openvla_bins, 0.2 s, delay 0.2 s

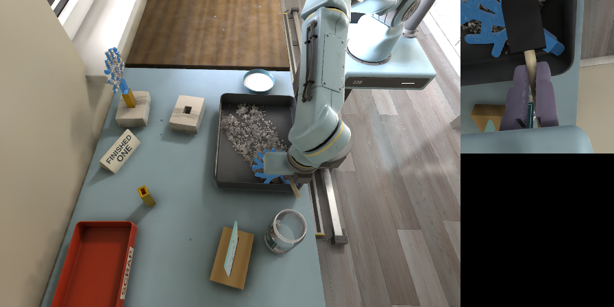R 150 54 605, -1 45 89, 100 0 2, 9. Base. Camera 614, 1 -51 -86

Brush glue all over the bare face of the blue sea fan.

128 127 127 128 129 129 0 128 128 128
